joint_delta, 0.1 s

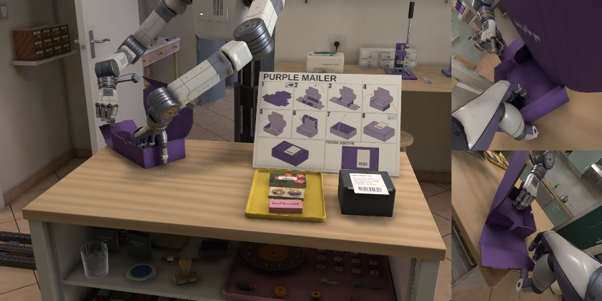R joints 30 35 -52 92 57 -44 -26, 533 -93 49, 15 7 -99, 48 87 14, 25, tips 16 19 106, 16 75 108, 6 44 74, -10 40 66, -21 39 59. L joints 64 33 -97 55 126 -59 -92, 553 198 19, -6 2 -100, 10 99 1, 65, tips 15 -8 124, 21 -84 126, 4 -92 125, -13 -86 122, -28 -88 109. Torso joints 799. Base. Camera 1350 1331 541, -65 -68 -34, -72 70 -1

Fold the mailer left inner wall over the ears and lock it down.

R529489497499537466492498t501502499i500501500m500499500r500500500l501500500 L494476482463484498510501t500500500i500499500m499502504r500500500l500501500 T499 B500500500
